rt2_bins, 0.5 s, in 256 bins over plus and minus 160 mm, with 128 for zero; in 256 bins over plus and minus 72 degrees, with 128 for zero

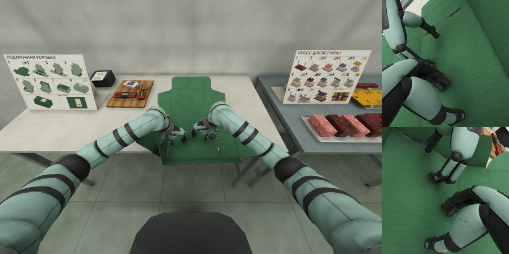R 504 -47 821, -8 -13 -99, 50 85 -15, 50, tips 12 9 105, 18 73 106, 3 70 105. L 478 62 818, -6 13 -99, -42 90 15, 41, tips 12 -11 105, 18 -64 104, 4 -65 104. Base. Head 0 43. Camera 144 0 1347, 63 0 -78, 0 -100 0

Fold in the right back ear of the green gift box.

0 127 81 158 152 140 86 54 128 126 128 127 126 128 128 129 128 128 128 128 128 128 128 98 128 128 128 128 126 128 127 126 128 128 128 128 128 128
